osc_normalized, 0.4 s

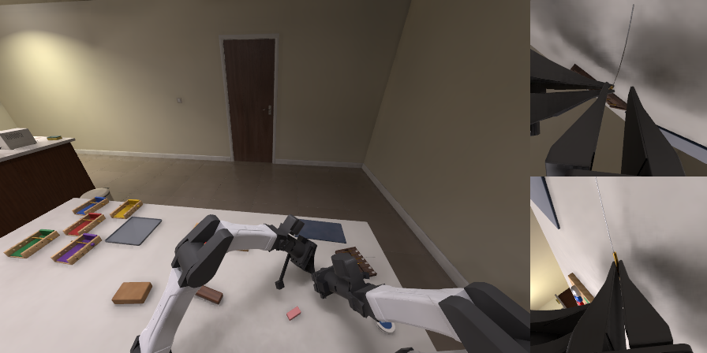R 367 -198 25, 66 39 -64, -60 -23 -76, 3. L 355 -144 34, 8 -75 -65, 78 45 -43, 20. Camera -69 5 672, 87 5 -48, 5 -100 0

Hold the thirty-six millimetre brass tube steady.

[0.000, 0.000, 0.000, 0.000, 0.000, 0.000, 0.95, 0.014, -0.021, 0.020, -0.023, -0.010, 0.007, 0.47]
